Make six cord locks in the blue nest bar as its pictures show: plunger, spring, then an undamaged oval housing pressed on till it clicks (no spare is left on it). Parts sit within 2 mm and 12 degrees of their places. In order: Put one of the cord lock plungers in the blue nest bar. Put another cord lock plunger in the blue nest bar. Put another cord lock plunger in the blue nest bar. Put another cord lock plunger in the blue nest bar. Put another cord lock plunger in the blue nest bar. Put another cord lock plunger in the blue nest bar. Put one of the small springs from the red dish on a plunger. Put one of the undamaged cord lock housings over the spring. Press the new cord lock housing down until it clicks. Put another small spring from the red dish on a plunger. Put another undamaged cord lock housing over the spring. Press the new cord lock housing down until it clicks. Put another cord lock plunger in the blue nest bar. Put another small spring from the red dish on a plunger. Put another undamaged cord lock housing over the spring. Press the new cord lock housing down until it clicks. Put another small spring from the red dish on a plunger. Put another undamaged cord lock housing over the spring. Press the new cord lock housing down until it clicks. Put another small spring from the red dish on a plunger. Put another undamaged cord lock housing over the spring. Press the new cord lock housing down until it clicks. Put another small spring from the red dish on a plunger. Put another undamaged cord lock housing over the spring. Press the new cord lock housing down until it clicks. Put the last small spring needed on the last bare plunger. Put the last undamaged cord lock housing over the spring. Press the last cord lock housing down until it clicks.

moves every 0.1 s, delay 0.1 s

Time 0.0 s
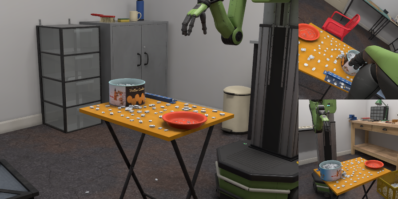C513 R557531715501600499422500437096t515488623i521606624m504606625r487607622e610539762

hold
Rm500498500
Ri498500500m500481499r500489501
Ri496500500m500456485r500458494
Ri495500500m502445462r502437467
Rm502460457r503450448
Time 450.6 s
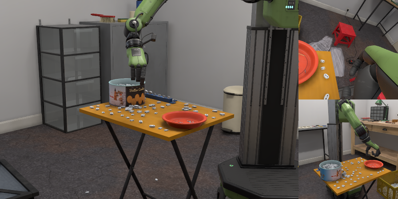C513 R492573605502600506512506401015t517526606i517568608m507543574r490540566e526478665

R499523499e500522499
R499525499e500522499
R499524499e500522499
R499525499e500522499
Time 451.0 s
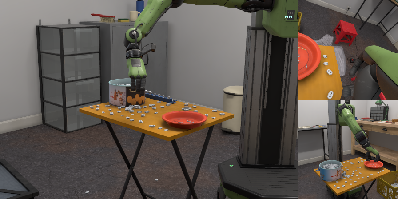C513 R492583605502600506512506401015t517526606i517568608m507543574r490540566e526488665

R499524499e500522499
R499524499e500522499
R499524499e500522499
R499524499e500522499
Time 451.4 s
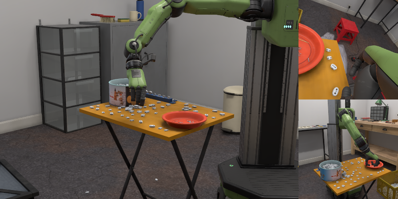C513 R492593605502600506512506401015t517526606i517568608m507543574r490540566e526498665

R499523499e500522499
R499521499e500522499
R499516499e500520498
R499511499e500513498
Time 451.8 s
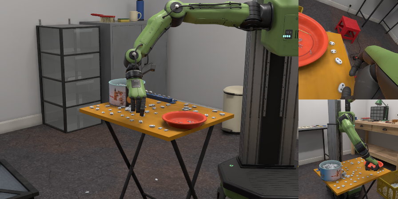C513 R492602605503600506513506401015t517526606i517568608m507543574r490540566e527508665

R500505500
hold
hold
R501501500501500500500
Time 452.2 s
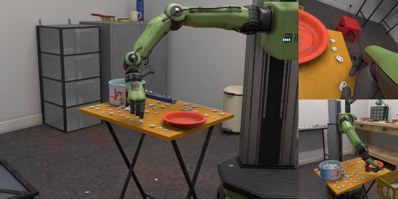C513 R492604605503600506513506401015t517526606i517568608m507543574r490540566e527511664

hold
hold
hold
R500500501
hold
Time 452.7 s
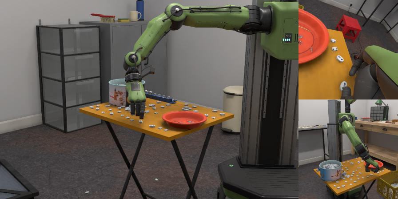C513 R492604605503600507513506401015t517526606i517568608m507543574r490540566e527511664

hold
hold
R500503500
R500509500e500509500
R500515500e500515500
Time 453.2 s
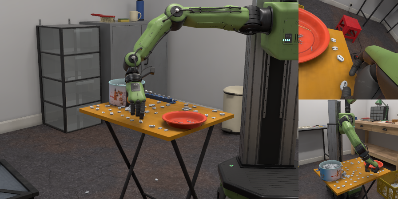C513 R492605605503600507513506401015t517526606i517568608m507543574r490540566e527512664

R500516500e500516500
R500511500e500511500
hold
hold
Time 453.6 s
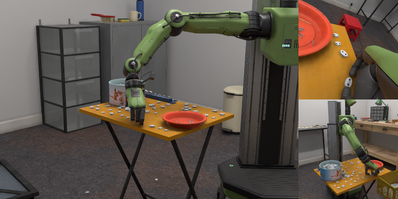C513 R492610605503600507513506401015t517526606i517567607m507543574r490540566e527518664

hold
R501501501t500505500i500496501
R501500501
Ri501495500
Rt500502500
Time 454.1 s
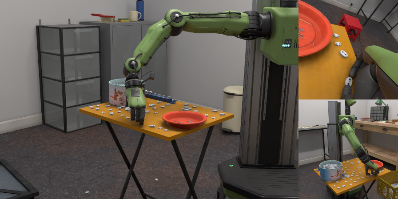C513 R492610605503600507513506401009t518530607i518564608m507543574r490540566e527517664

R500501500t500501498i501496498m500500499r500500499
Rm500500498r500500498
Rt500502499i500496499m500500497
Rt500504499i500496499r500500498
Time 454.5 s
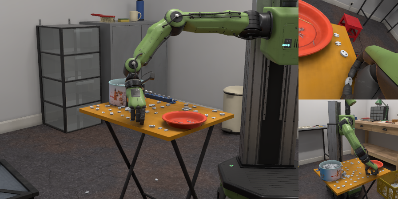C513 R492610605503600507513506401009t518530606i518563607m507544573r490540565e527517664

Ri501495499m500500497r500500498
Rt501505498i501494498m500500497r500500497
Rt501506498i501493497m500500497
Ri501492497m500500497r500501497
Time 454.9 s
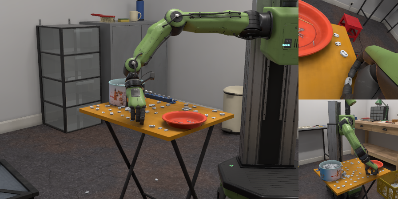C513 R492610605503600507513506401008t518530606i518563608m507544569r490540562e527517664

Rt500507497i501492496m500500497
Rt500506498i501493497m500500497r500501497
Rt500504498i501494497m500500497
R500497500i501495498m500501498r500501498
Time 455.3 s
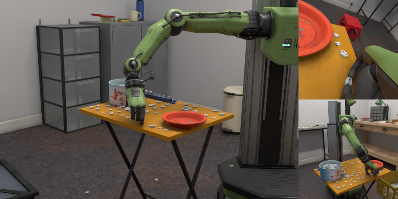C513 R492610605503600507513506401008t518530606i518563608m507544566r490542558e527517664

R500490500t500503498r500501498e500491500
R500482500i501496498r500501499e500483500
R501475500t500502499e500478500
R501470500m500500501r500500501e500476499
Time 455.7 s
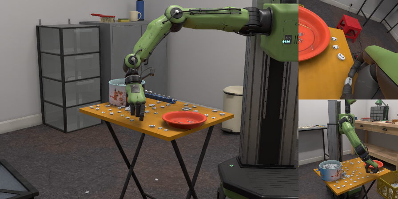C513 R492605605503600507513506401009t518530606i518563608m507545564r490543557e527513664

R501470500500500500500m500500502r500499502e500476499
R501473501i500497499e500477500
R501476502e500478500
R501478502m500500501r500500501e500478500
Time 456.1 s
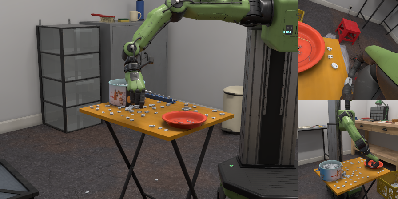C513 R492593605505600507514506401009t518530607i518563608m507545566r490542558e527503664

R502477501e500478500
R502477501e500478500
R501480501t500501499m500499501r500500501e500478501
R501487501e500484501
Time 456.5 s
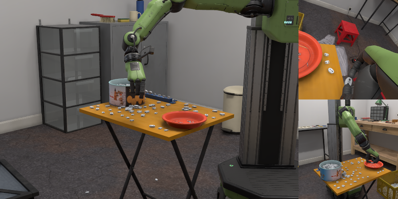C513 R492584605504600507513506401009t518530607i518563608m507544567r490542559e527493664

Rm500500501
hold
Rm500500501r500499501
hold
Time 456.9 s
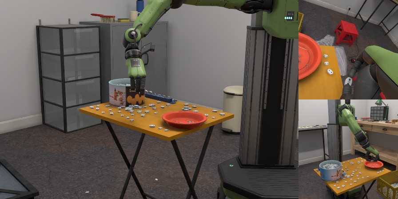C513 R492582605504600507513506401008t518530607i518563608m507544568r490542560e527489664

hold
B500500499
B500500492
B500500481
B500500467
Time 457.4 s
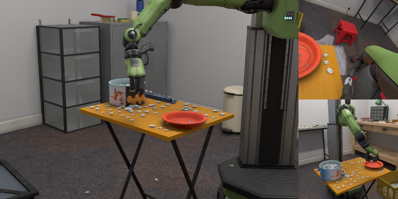C513 R491581607504600507512507401008t518530607i518563608m507544568r490541561e526489665

R499500502 B500500456
B500500446
B500500438
R500499501 B500500430
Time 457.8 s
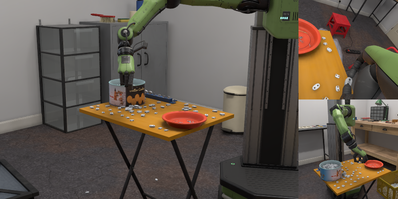C513 R480582630505600506498507400008t518530607i518563608m507544568r490541561e524489681

B500500425
B500500422
B500500421
R500500500 B500500421
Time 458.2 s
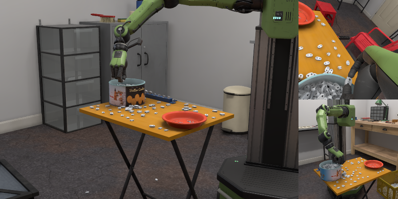C513 R470581671506600505476506403008t518530607i518563608m507544568r490541561e524489709

B500500424
B500500429
B500500435
R500499499 B500500443
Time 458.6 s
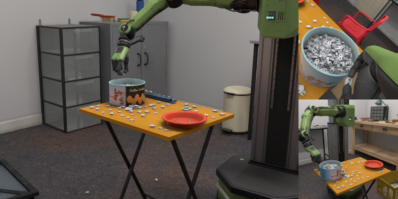C513 R470582712507600504455506411008t518530607i518563608m507544568r490541561e530489738

B500500454
B500500466
R500500498 B500500477
B500500489
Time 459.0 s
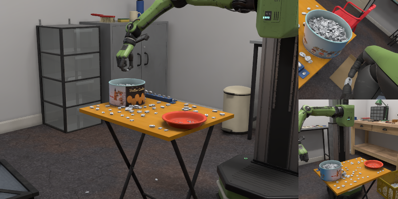C513 R473581735507600503444506417008t518530607i518563608m507544568r490541561e538489755

R500500497
R500499498
hold
hold
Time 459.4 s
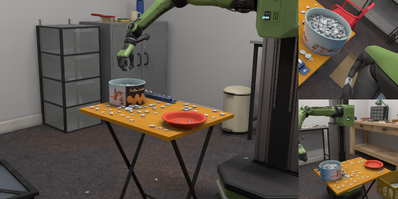C513 R474581736507600503443506418008t518530607i518563608m507544568r490541561e539489757

R502501499500499501500
R503502497499497502500
R505503494498496502500
R507504492497495503500
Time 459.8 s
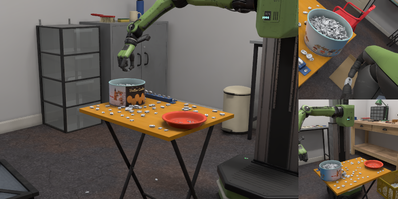C513 R474582735506600502446505416008t518530607i518563608m507544568r490541561e539489758

R509504489496493505500
R510505487496492506500
R510505487496491506500
R510505488496491506500
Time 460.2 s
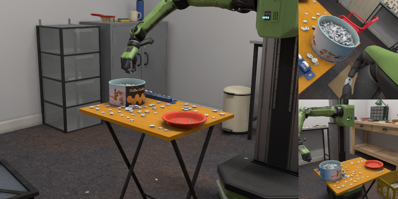C513 R478584730499600497455497411008t518530607i518563608m507544568r490541561e541491761

R510505488495491507500
R510505488495491507500
R510505489496492507500
R510505489496492508500
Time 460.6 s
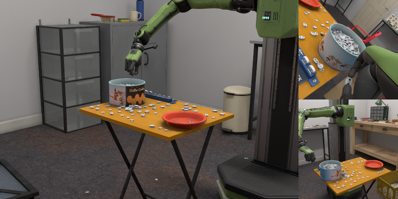C513 R481586725489599490468487406008t518530607i518563608m507544568r490541561e545495765

R510504490496491508500
R509504491496492508500
R508504492496492508500
R507504492496492509500
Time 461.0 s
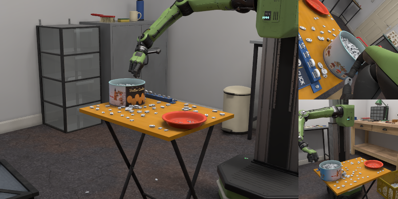C513 R485588720479596483481479404008t518530607i518563608m507544568r490541561e548499769

R507504493497492509500
R507504493497493509500
R506504494497493509500
R506503494497493509500
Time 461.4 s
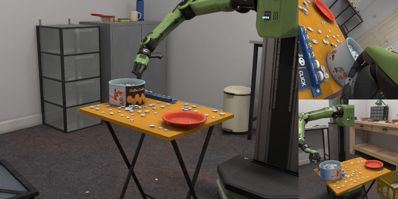C513 R487590717469592476495473404008t518530607i518563608m507544568r490541561e552505771

R506503494497493510500
R506503494496493510500
R505503494497493510500
R505503495497494510500
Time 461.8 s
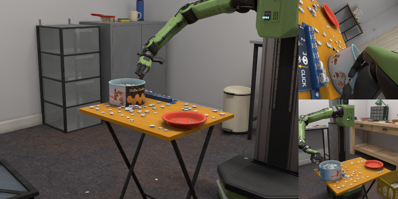C513 R489591714459585468509469405008t518530607i518563608m507544568r490541561e555510773

R505502494497494510500
R505501494497494511500
R505501494497494511500
R505502494497494511500
